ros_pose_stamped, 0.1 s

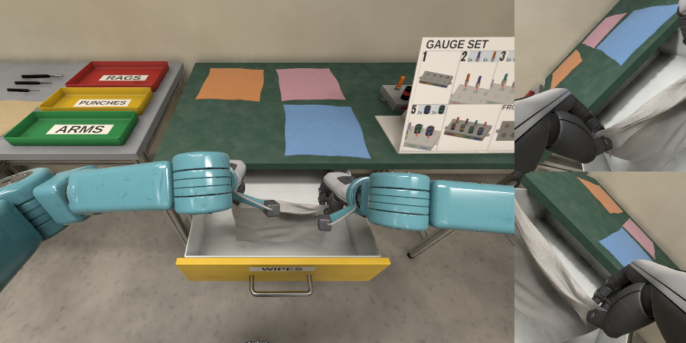R 432 -159 878, 1 0 -100, 100 6 1, 1, tips 17 42 123, 22 58 125, 5 58 125. L 436 44 911, 2 0 -100, -100 5 -2, 0, tips 15 -44 123, 17 -57 126, 4 -49 123. Base. Head 0 49. Camera 166 0 1310, 66 0 -75, 0 -100 0
right_pose: {position: {x: 0.4320, y: -0.1589, z: 0.8781}, orientation: {x: 0.687, y: 0.727, z: 0.005, w: 0.004}}
right_gripper: {position: 0.0010}
right_thumb: {thumb_x: 0.0169, thumb_y: 0.0420, thumb_z: 0.1226}
right_index: {index_x: 0.0224, index_y: 0.0579, index_z: 0.1248}
right_middle: {middle_x: 0.0046, middle_y: 0.0582, middle_z: 0.1247}
left_pose: {position: {x: 0.4360, y: 0.0444, z: 0.9108}, orientation: {x: -0.690, y: 0.723, z: -0.007, w: 0.006}}
left_gripper: {position: 0.0000}
left_thumb: {thumb_x: 0.0152, thumb_y: -0.0445, thumb_z: 0.1228}
left_index: {index_x: 0.0170, index_y: -0.0572, index_z: 0.1256}
left_middle: {middle_x: 0.0040, middle_y: -0.0488, middle_z: 0.1231}
base: {forward: 0.0000, left: 0.0000, turn_left: 0.000}
head: {pan: 0.001, tilt: 0.851}

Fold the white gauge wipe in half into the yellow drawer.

right_pose: {position: {x: 0.4408, y: -0.1588, z: 0.8656}, orientation: {x: 0.686, y: 0.728, z: 0.013, w: 0.012}}
right_gripper: {position: 0.0000}
right_thumb: {thumb_x: 0.0189, thumb_y: 0.0639, thumb_z: 0.1124}
right_index: {index_x: 0.0202, index_y: 0.0413, index_z: 0.1174}
right_middle: {middle_x: 0.0048, middle_y: 0.0502, middle_z: 0.1210}
left_pose: {position: {x: 0.4449, y: 0.0448, z: 0.8993}, orientation: {x: -0.691, y: 0.723, z: -0.014, w: 0.014}}
left_thumb: {thumb_x: 0.0184, thumb_y: -0.0671, thumb_z: 0.1117}
left_index: {index_x: 0.0196, index_y: -0.0371, index_z: 0.1170}
left_middle: {middle_x: 0.0047, middle_y: -0.0456, middle_z: 0.1207}
